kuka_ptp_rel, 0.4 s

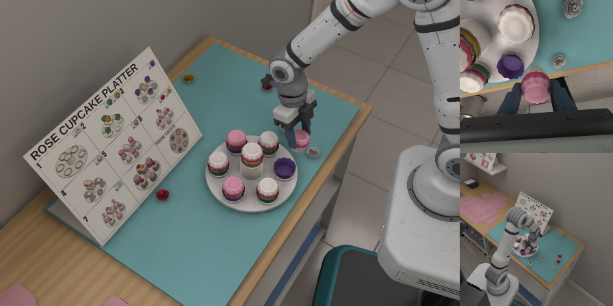R joints 10 24 125 4 46 11, 419 -54 126, -24 9 -97, -40 -91 1, 48. Torso joints 580. Camera 325 736 1096, 20 -56 -80, -95 -32 -1

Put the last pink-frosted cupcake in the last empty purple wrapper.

PTP_REL {A1 -5.81, A2 2.59, A3 -1.21, A4 2.26, A5 -1.67, A6 3.90}
GRIP(47.1)
